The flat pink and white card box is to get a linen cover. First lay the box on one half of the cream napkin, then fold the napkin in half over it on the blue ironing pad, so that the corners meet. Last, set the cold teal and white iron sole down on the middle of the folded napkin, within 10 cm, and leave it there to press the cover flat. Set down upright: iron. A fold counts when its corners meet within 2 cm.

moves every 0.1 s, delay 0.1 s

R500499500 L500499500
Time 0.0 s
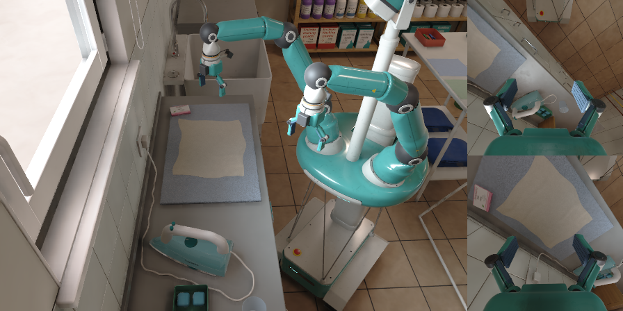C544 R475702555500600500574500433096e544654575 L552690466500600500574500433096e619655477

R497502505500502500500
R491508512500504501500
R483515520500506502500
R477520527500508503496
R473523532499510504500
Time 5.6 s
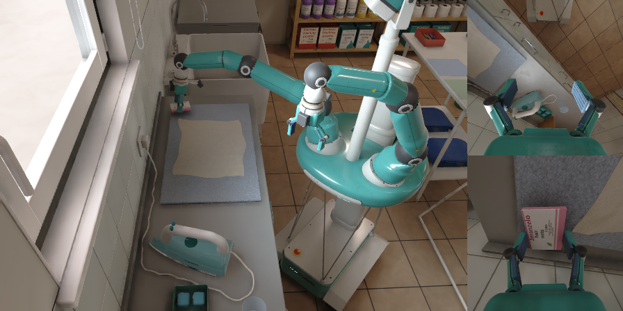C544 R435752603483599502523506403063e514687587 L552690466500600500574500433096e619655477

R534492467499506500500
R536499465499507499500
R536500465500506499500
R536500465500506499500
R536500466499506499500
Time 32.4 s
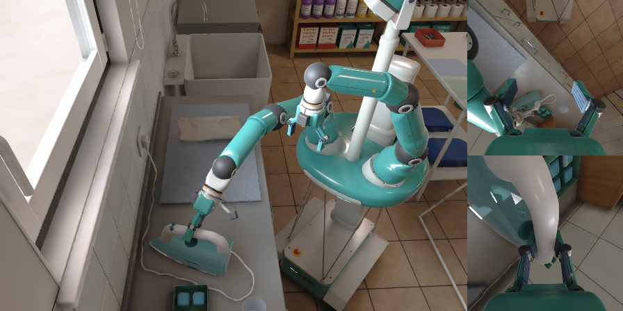C544 R463740415455569443481430431028e530697507 L552690466500600500574500433096e619655477

R505480510
R507471517500499501500
R508466526499498502500
R509471539499496501500
R507479549500495500500
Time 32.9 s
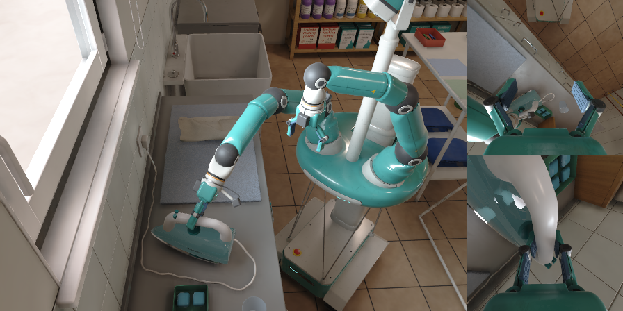C544 R466731428457568441485430430028e531680519 L551690466500600500574500433096e619655477

R506484554500495500500
R506485554500495500500
R507484554501494500500
R506484553501494501500
R505485553500495501500
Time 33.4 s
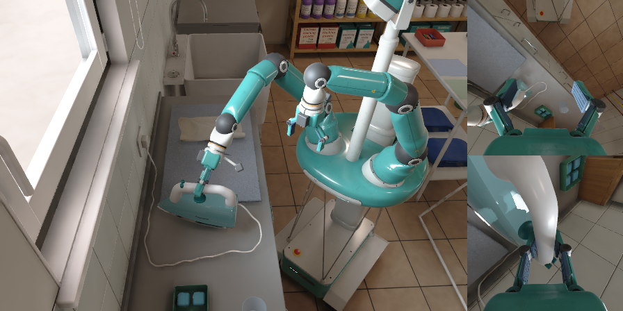C544 R469726454464569437492431428028e533663544 L551690466500600500574500433096e619655477

R505486554500495501500
R504486554500495501500
R503487554500495500500
R503488554500495500500
R502490554500495501500
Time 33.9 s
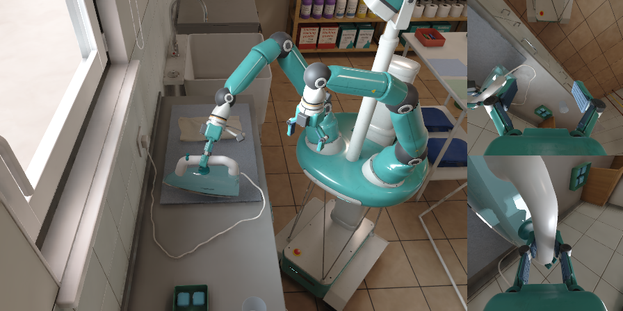C544 R471723482470569434499431428028e539656564 L551690466500600500574500433096e619655477

R501491554
R500491554
R500492554
R499493554
R498494554
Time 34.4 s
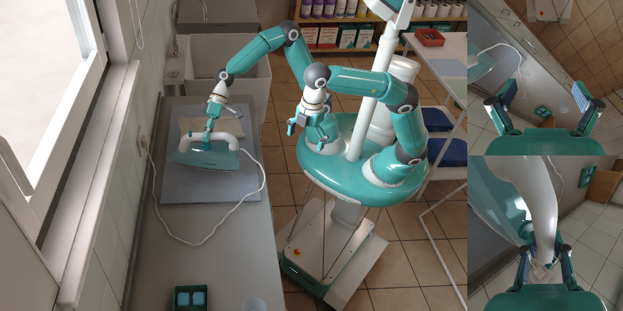C544 R471721514472569433501431428028e548652577 L551690466500600500574500433096e619655477

R497495554
R497495554
R497495554
R496494553
R497495553
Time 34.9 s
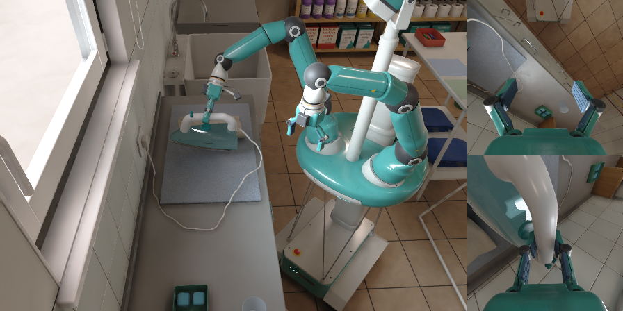C544 R469721540472569433501431428028e551652583 L551690466500600500574500433096e619655477

R497495553
R497496553
R496499552
R497503547
R498510534
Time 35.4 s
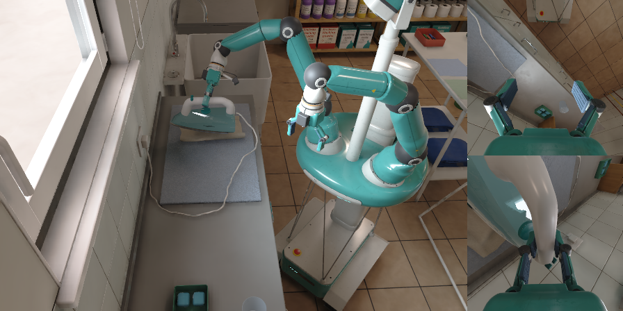C544 R467723567472569433501431428028e548655588 L551690466500600500574500433096e619655477

R499516520
R500517509499500500500
R501513504
R501508502
R501504502
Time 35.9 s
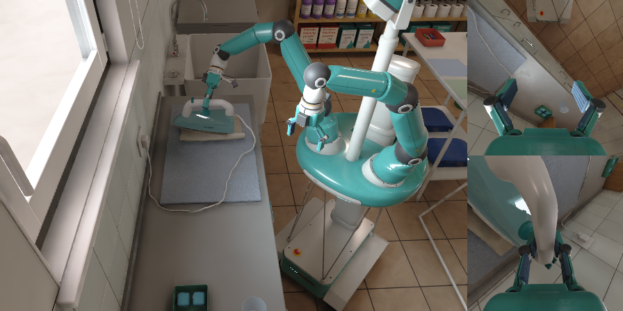C544 R467733573471569433501430428028e543658591 L551690466500600500574500433096e619655477

hold
R502498501
hold
hold
hold
R501487500
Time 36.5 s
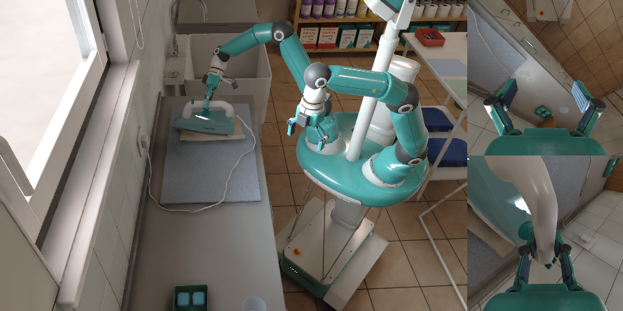C544 R467734573472569433501430428028e543659591 L552690466500600500574500433096e619655477

R501477497
R501471487
R503474476
R503483463
R503492454
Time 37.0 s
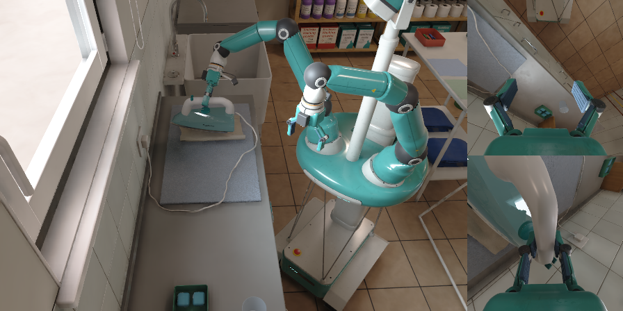C544 R467725565471569434501431428028e548654587 L551690466500600500574500433096e619655477

R504496449
R505496449
R505495449
R504496449
R504498452
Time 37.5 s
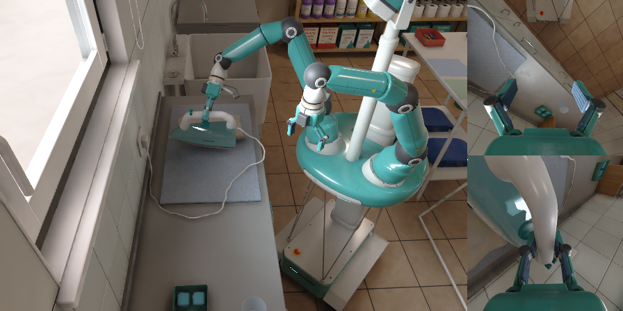C544 R469725537471569433501431428028e549652582 L551690466500600500574500433096e619655477

R504502457
R503510469
R502517482
R501518494
R500513500
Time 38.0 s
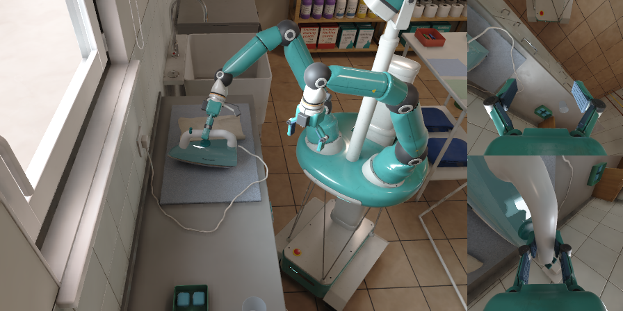C544 R470733519472568433501430428028e543655578 L551690466500600500574500433096e619655477

R501508503
R502505502
R503503502
hold
hold
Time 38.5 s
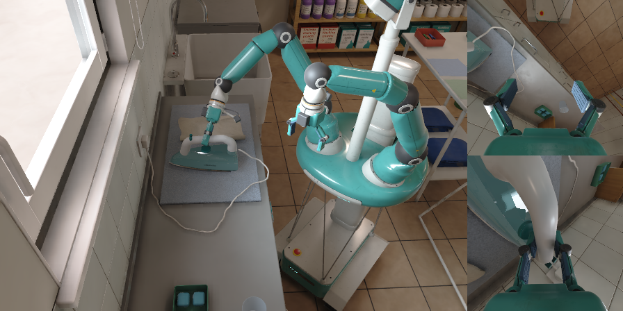C544 R469737519471568433500430429028e542655578 L552690466500600500574500433096e619655477

hold
R501496502500500500500
hold
hold
R501496501
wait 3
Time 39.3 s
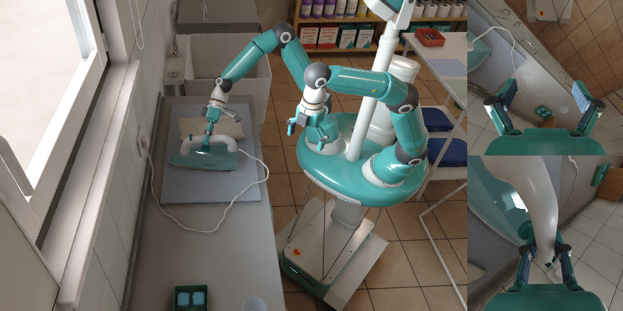C544 R469737519472568433500430429028e542656578 L551690466500600500574500433096e619655477

hold
R501498501500500500524
hold
hold
hold
hold
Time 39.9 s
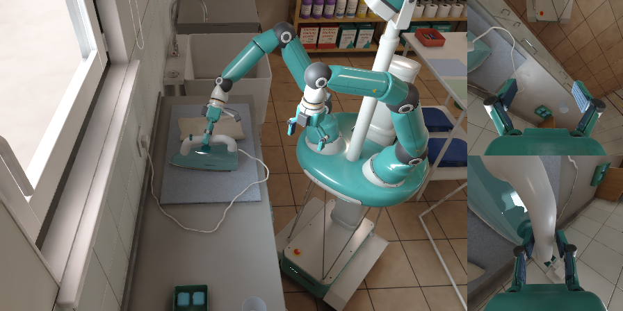C544 R469736519471568433500430429052e542655578 L552690466500600500574500433096e619655477

hold
R502498502
R504493508501500501500
R507486516
R508478527
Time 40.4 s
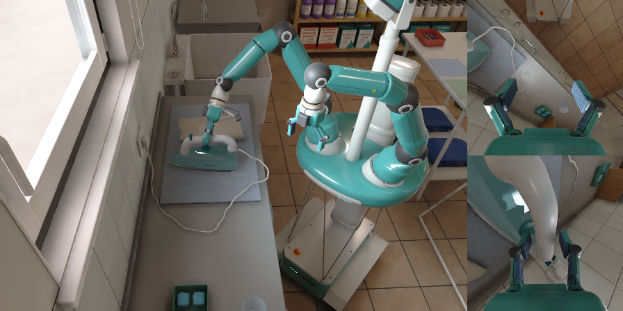C544 R471734523471568433501430428052e545654579 L552690466500600500574500433096e619655477

R505476535502499499497
R495485536508498497500
R483498536514497496494
R475506536517497495500
R472509537518497495497
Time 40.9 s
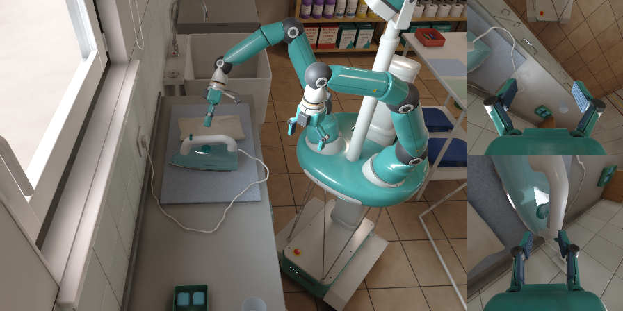C544 R466729542477580445501444417046e546654581 L552690466500600500574500433096e619655477

R472510537518497495500
R472510537518498496497
R471510537518498496500
R471510537518497496497
R471510537518497496500
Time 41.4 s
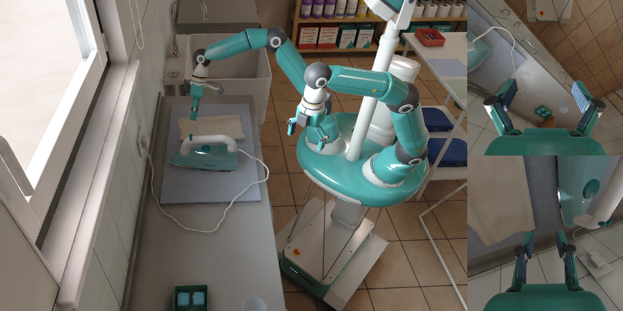C544 R452734560486594470502470405039e529665580 L552690466500600500574500433096e619655477

R472510537518498496496
R475512537518498495500
R479515537516497496500
R484520538510498498500
R489523538
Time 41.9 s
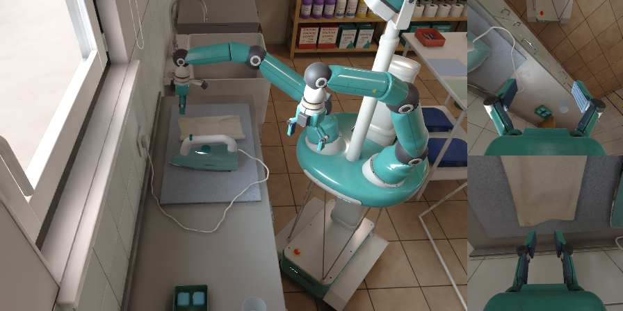C544 R439741579494600498506499400033e514683578 L551690466500600500574500433096e619655477

R494520531
R497514520
R499506509
hold
hold
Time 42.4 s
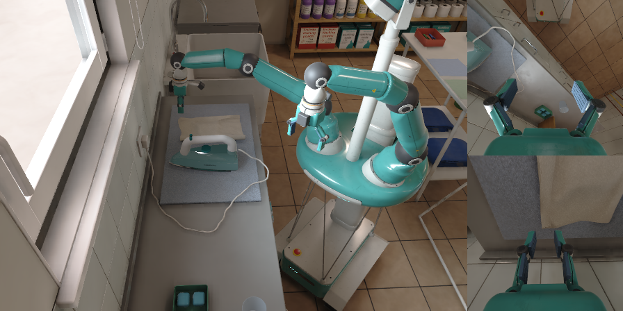C544 R437749591494600500506500400033e511689582 L552690466500600500574500433096e619655477

hold
hold
R500508500500501501500
R499517500500501502500
R498520501
R498519500500500502500
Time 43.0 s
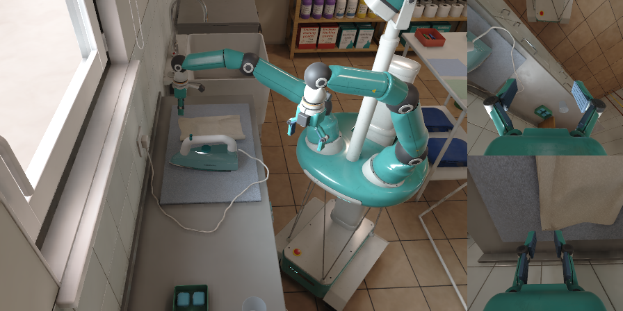C544 R437754591493600500505500400033e512689582 L552690466500600500574500433096e619655477

R499518500
R501514500
R501508501
hold
hold
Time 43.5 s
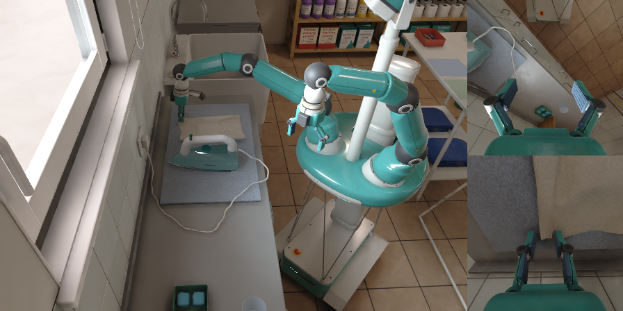C544 R436762591491600500505501400033e511690583 L552690466500600500574500433096e619655477

R500498500500500500466
hold
R500499500
hold
hold
hold
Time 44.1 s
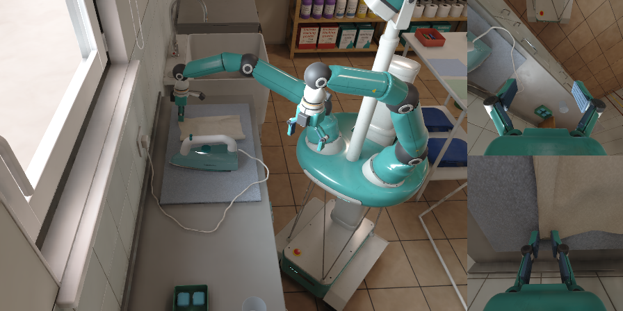C544 R436762591491600500505501400002e511690583 L552690466500600500574500433096e619655477

hold
hold
hold
hold
hold
hold
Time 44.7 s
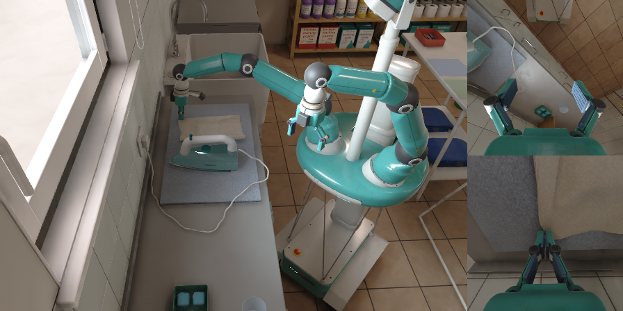C544 R436762591491600500505501400001e511690583 L552690466500600500574500433096e619655477

R499497505
R497496509
R496498511
R496501510500500500527
hold
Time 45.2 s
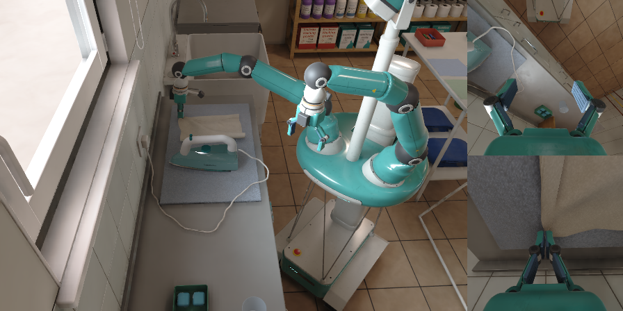C544 R435761595491600500505501400001e510693584 L552690466500600500574500433096e619655477

R499500502
hold
hold
hold
hold
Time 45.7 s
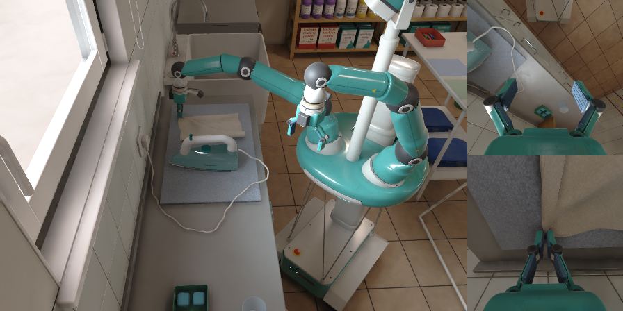C544 R434762596491600500505501400021e510694584 L552690466500600500574500433096e619655477

hold
hold
hold
R501496500
R501486500
R503474500499500500506
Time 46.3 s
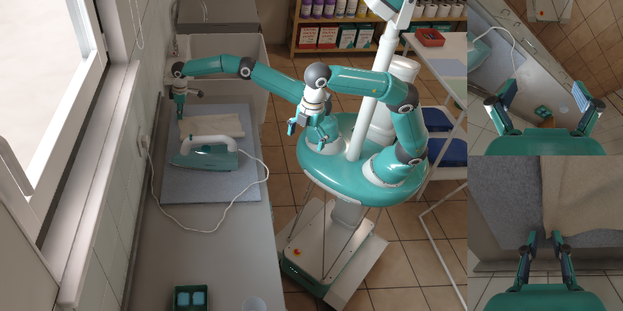C544 R434761596491600500505501400028e510693584 L552690466500600500574500433096e619655477

R515467498499500499500
R530467496500500498515
R544475494500500498500
R551484493500500497512
R554489492500500497500
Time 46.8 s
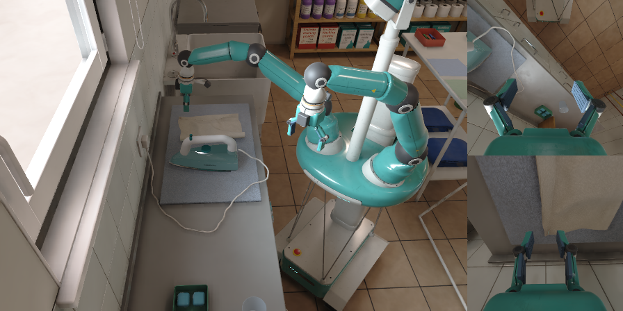C544 R449747593493600500504500400044e525671585 L552690466500600500574500433096e619655477

R554490492500500497512
R554490493500500496500
R551490493499500496507
R541492494499500497500
R528495496500500497500
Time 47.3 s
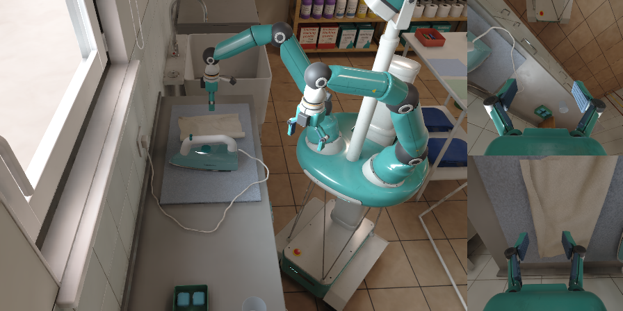C544 R477742589498600500505500400064e546655584 L552690466500600500574500433096e619655477

R514497498
R504499500
hold
hold
R509504506500500500492
